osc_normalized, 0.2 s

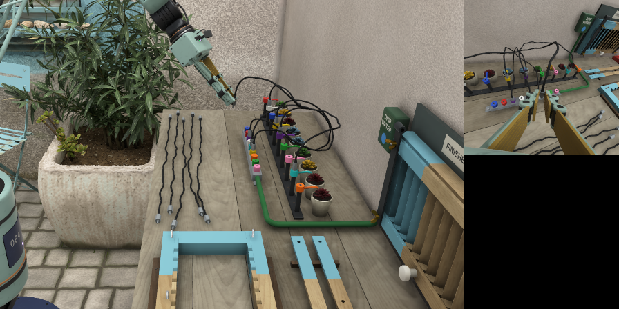R 777 295 224, 62 -33 -71, -39 -92 9, 14. Base. Camera 659 -1165 756, 9 89 -45, 100 -7 5

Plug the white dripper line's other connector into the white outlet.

[0.032, 0.145, -0.332, -0.002, -0.087, 0.070, 1.00, 0.000, 0.000, 0.000]
